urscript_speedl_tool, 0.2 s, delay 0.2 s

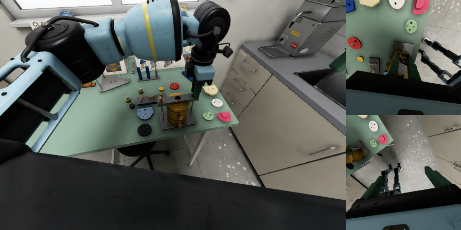R 347 106 179, 0 100 0, 99 0 -14, 110. L 85 299 326, 0 100 0, 13 0 -99, 22. Base. Head 8 54. Camera 1340, 0 81 59, 100 0 0

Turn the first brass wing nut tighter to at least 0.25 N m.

speedl(in_tool([0.000, 0.000, 0.000, 0.00, 0.00, 0.00]), a=5) # right
rq_move(0) # right
speedl(in_tool([0.000, 0.000, 0.000, 0.00, 0.00, 1.22]), a=5) # left
rq_move(213) # left
set_base([0.000, 0.000, 0.00])
set_head([0.00, 0.00])
